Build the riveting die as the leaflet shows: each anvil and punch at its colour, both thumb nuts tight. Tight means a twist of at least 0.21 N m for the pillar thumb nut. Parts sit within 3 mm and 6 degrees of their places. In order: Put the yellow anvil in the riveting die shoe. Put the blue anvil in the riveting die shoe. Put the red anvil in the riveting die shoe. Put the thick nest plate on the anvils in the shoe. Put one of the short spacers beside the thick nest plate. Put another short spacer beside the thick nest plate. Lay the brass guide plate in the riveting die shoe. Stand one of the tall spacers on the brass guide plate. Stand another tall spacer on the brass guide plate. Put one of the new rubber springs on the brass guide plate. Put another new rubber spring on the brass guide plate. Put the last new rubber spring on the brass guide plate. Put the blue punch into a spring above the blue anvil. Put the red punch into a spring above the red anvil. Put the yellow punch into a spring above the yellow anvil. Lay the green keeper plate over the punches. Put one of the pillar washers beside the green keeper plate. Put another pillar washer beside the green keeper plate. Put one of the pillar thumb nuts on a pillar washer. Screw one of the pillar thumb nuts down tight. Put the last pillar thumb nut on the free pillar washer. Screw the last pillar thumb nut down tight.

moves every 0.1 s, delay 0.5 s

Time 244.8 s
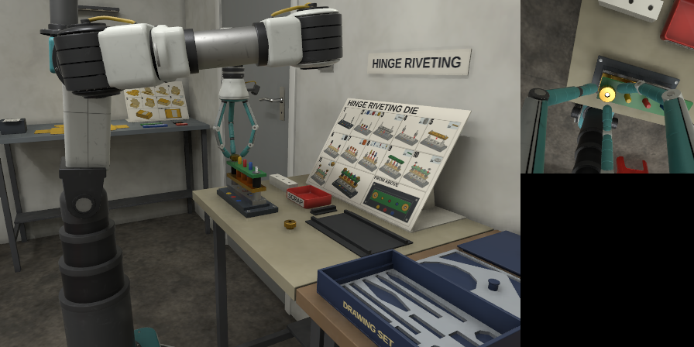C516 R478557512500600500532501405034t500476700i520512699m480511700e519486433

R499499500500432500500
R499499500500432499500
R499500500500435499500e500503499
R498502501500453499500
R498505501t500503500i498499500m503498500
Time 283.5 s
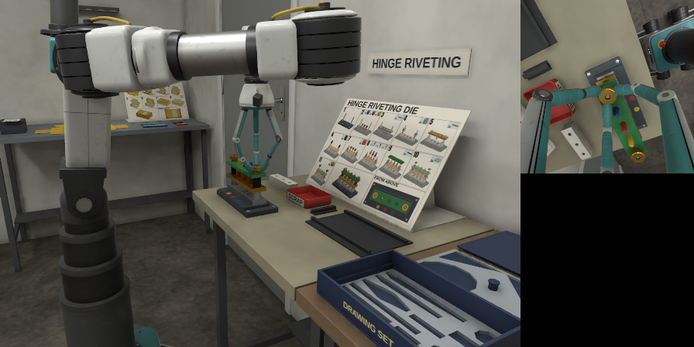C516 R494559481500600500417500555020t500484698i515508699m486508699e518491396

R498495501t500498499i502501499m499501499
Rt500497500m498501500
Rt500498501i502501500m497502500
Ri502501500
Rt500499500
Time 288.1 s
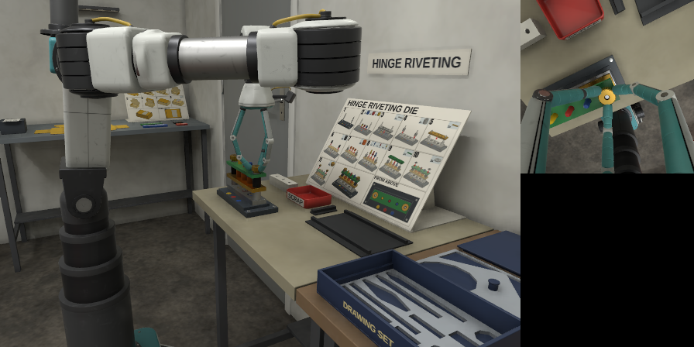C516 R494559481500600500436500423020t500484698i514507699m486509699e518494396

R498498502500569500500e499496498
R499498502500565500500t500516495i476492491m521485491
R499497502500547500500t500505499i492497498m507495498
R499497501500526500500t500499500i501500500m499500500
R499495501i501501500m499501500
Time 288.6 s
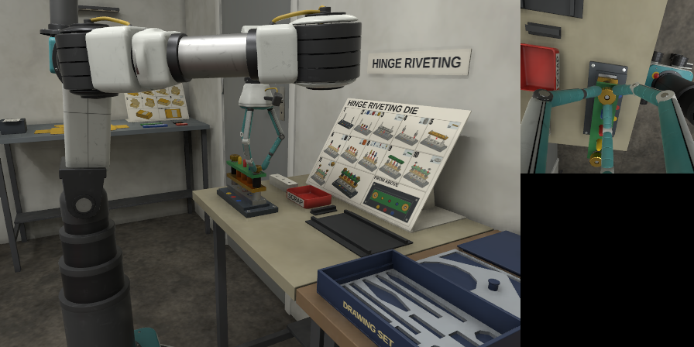C516 R493559480500600500401500511020t500484698i514507699m485509699e518493396

R499493501t500499499i500501499m498501499
R499493501t500498499i500502499m498501499
Rt500497500i501502499m497501500
Rt500498501
Ri503502501
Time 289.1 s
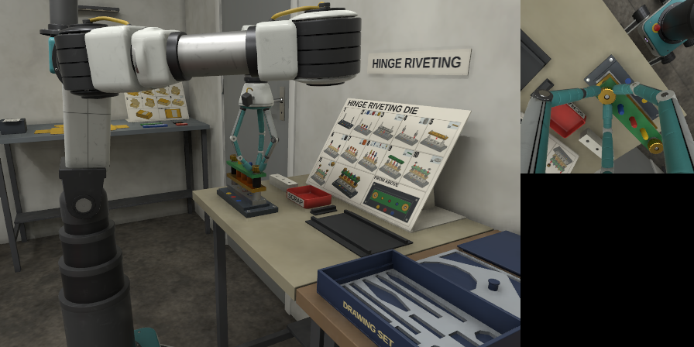C516 R493559481499600500430500572023t500482699i516507700m485510700e518491396

Rt500499500m499501500
Rt500499500
R498499500500488499500t500498500
R498499500500467499500
R498499500500448500500
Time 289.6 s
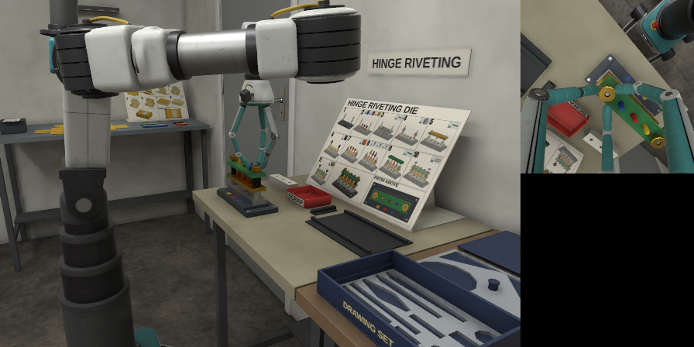C516 R493557481499600500432500573031t500479699i519511699m481511699e518491396

R499499501500437500500e499503498
R499499501500434500500
R499499500500432499500
R498499500500432499500
R499499500500431500500
R499499501500431500500
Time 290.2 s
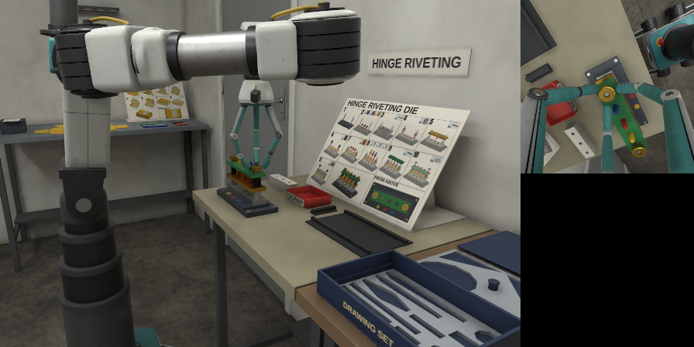C516 R493557481499600500406500534033t500477699i520511700m480512699e518492396

R499499501500431500500e500503496
R499499501500431499500
R499499500500432499500
R498499500500432500500
R498499500500432500500
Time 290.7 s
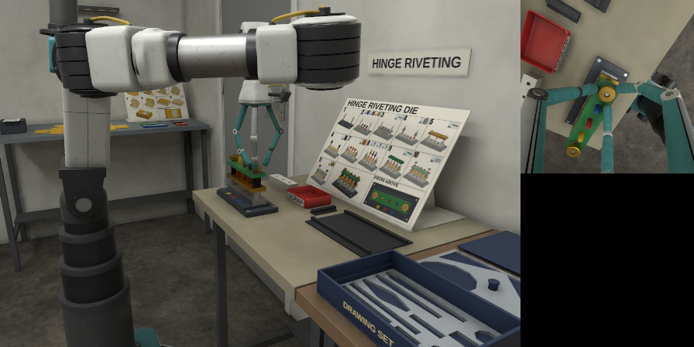C516 R493557481500600500414500449033t500477699i520511700m480512699e518493396

R499499501500431500500e499501498
R499499501500431500500
R499499501500431500500
R498499500500431500500
R498501500500443500500
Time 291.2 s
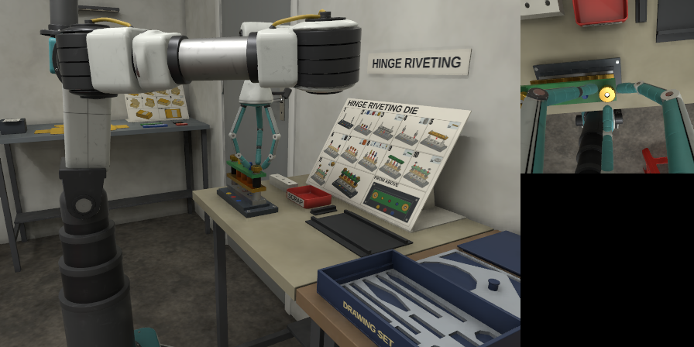C516 R493557481500600500505500400033t500477699i520511700m480512699e518495397

R498504500500464499500
R498506500t500504501i495497500m503498501
Rt500509501
R499502500t500504500i495497500m504497500
Rt500501500i499500500m505497500
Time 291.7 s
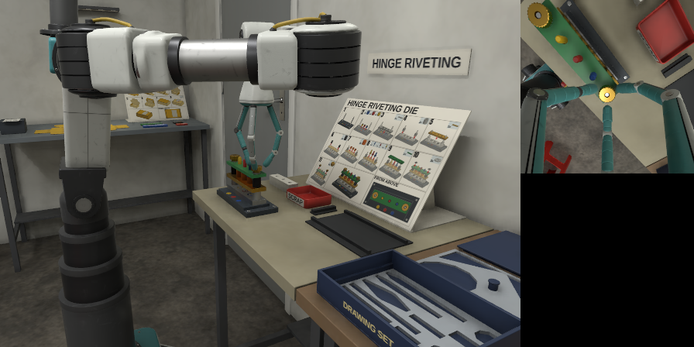C516 R493557481500600500581500441033t500477699i520511700m480512699e518495397

R499500501500513500500t500506498i493496498m507496498
R499500501500534500500t500516495i482490493m517491493
R499500501500554500500t500519493i477487490m520488491e499497498
R499500501500566500500t500518494
R499499501500571500500t500518494i477487490m520488491
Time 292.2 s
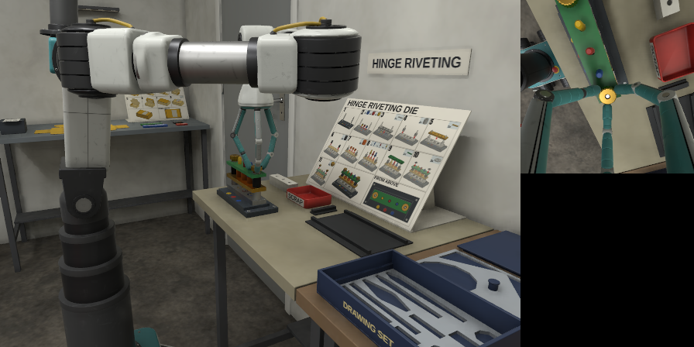C516 R493559481501600500592500460025t500482700i516509700m483510700e518497397

R499499500500572500500t500520493i474485489m523486490
R499499500500572500500t500517494i478488491m519489492
R499499500500572500500e499497495
R499499500500560499500t500518494i477487490m520488491
R499499500500538499500t500520493i473486489m522486490
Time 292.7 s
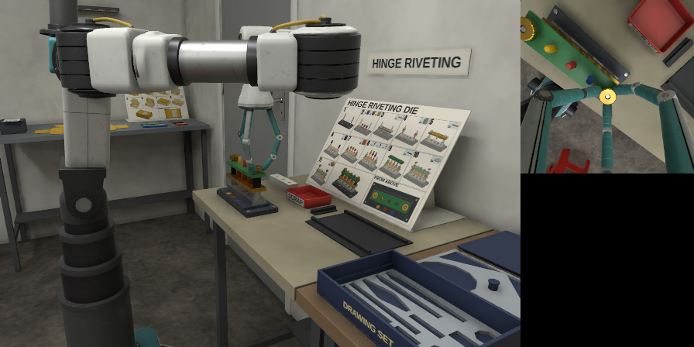C516 R493559481500600500553500415021t500484699i515508699m486508699e518496397

Rt500523492i471484487m525484488
R499499499500506500500t500524491i469484486m526483488
hold
hold
R499499499500518500500
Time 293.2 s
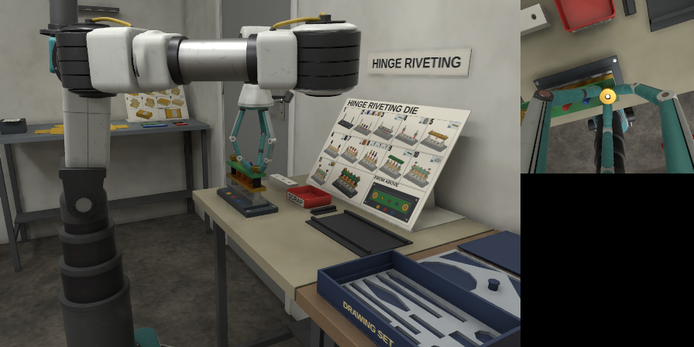C516 R493559481500600500457500410020t500484699i516508699m486509699e518495397

R499499499500535500500
R499499499500549500500
R499499499500551500500
R499499499500538500500
Ri468486486m524482488
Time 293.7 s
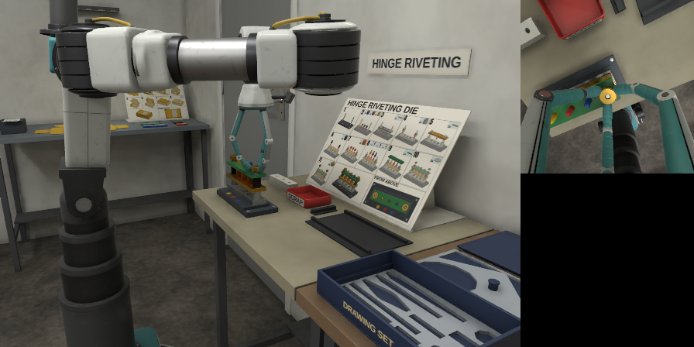C516 R493559481500600500451500413020t500484699i516508699m486508699e518495397

hold
Ri467488486m523478488
hold
Ri468490487m524477487
R498499500500511500500e499496499
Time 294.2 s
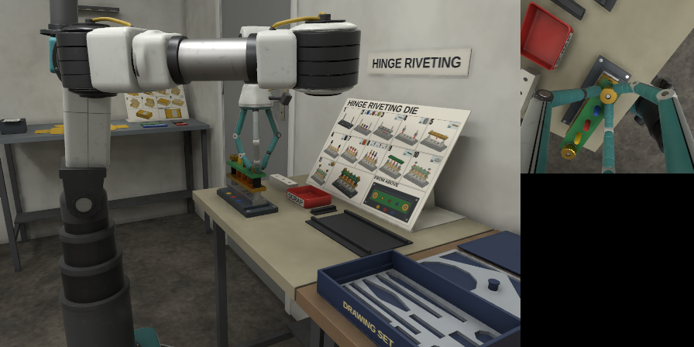C516 R493559481500600500411500455020t500484699i517506699m488511699e518495396

R498499500500532500500
R498498500500550500500i468492487m524476487
R498498501500560500500t501523492i467494487m523474487
R498498501500553500500t501523492i466497487m520470487
R498498501500534500500t501522492i466499487m519469486
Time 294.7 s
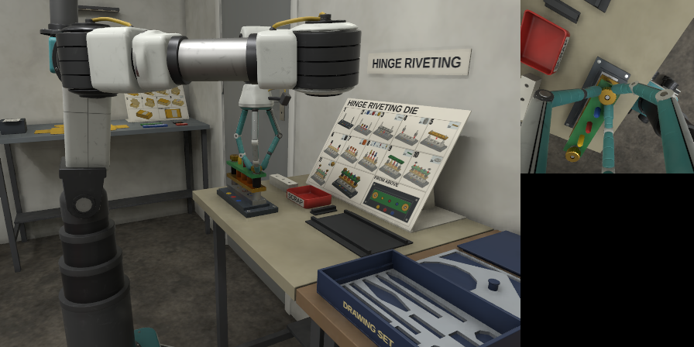C516 R494559481500600500408500460020t500484699i515505699m487511699e518495396

Rt501522492i465501487m518467486
Rt501522492i464502487m517466486
Rt501522492i464503487m516464486
hold
Rt501517494i474497490m517477490
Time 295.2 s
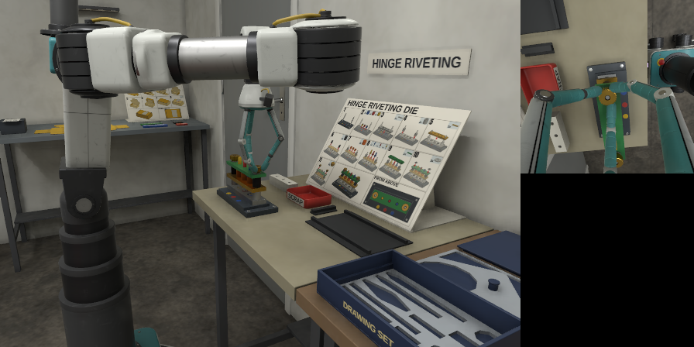C516 R494559481500600500404500527019t500485699i516501699m489514699e518494396

Rt500506499i491501498m505491498
R498497501t500499500i500501500m499500500
Rt500499500i501501500m498500500
R498496501t500499500i501502500m497500500
R498491501t500499500i501502500m498500500
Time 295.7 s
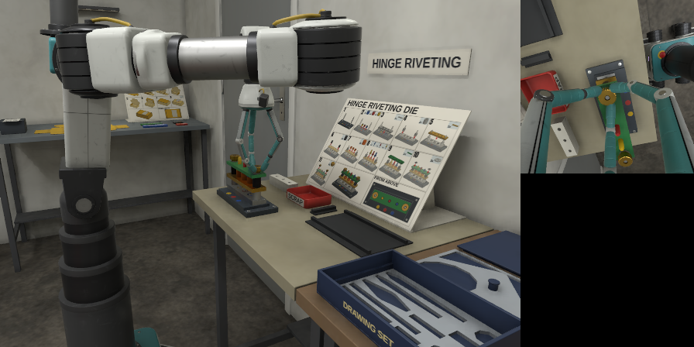C516 R494559480500600500405500531019t500484699i516501699m489514699e518494396

R498483500t500499500m498501500
R499469498t500499499i500502499
R500457493t500498500i502504500m498500500e496479491
R502452483t500492500i506508500m492500500e493477480
R503452472t500487501i510511501m487502500
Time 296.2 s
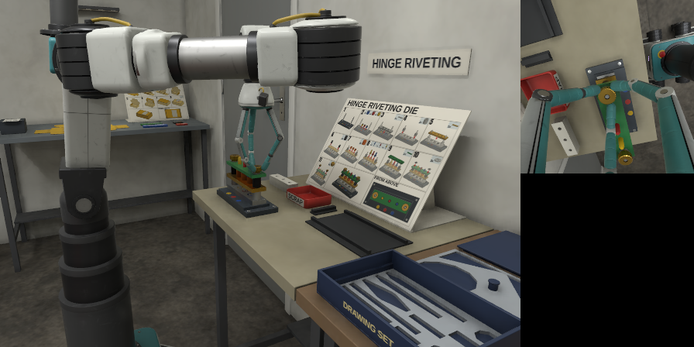C516 R493558481500600500405500531025t500481699i519502699m487515699e518494397

R504458462t500486500i511510500m486504500
R504464459i507507500m491503500
R504472464
R502480473m498500500
R501488485
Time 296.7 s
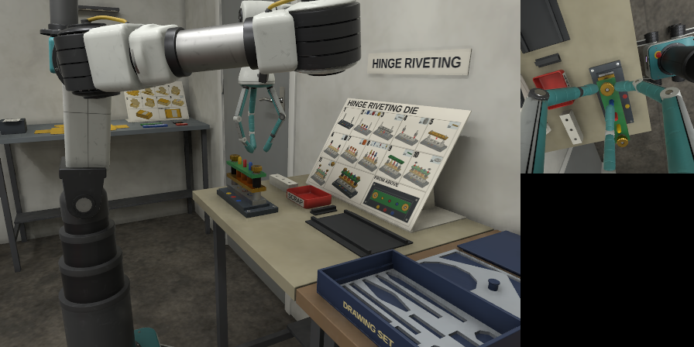C516 R494544477500600500405500531036t500475699i523509699m481515699e517487395

hold
hold
hold
hold
hold
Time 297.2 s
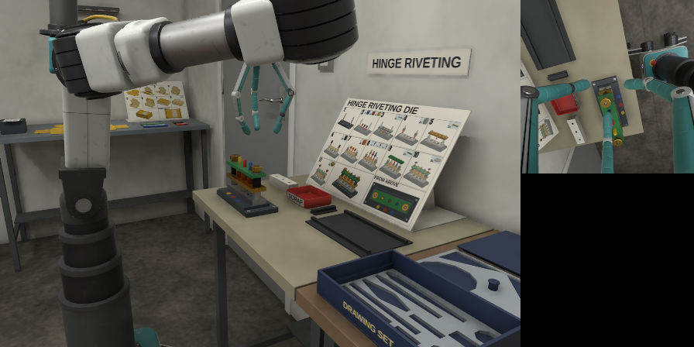C516 R496531462500600501405500531059t500464699i531518699m469518699e511483379

hold
hold
hold
hold
hold
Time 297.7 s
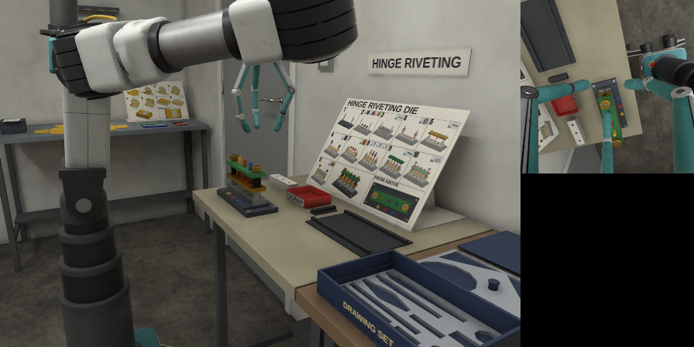C516 R496531462500600500405500531060t500464699i531518699m469518699e511483379

hold
hold
hold
hold
hold
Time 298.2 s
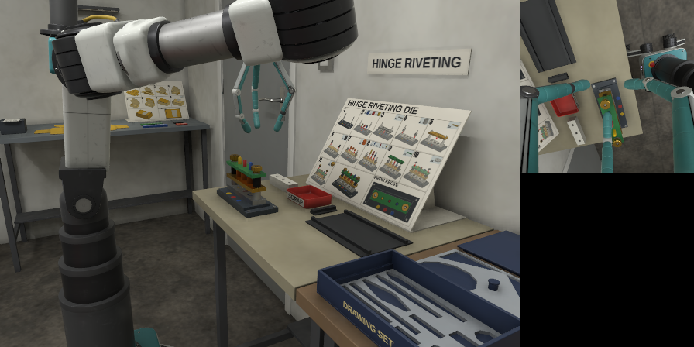C516 R496531462500600500405500531060t500464699i531518699m469518699e511483379

done
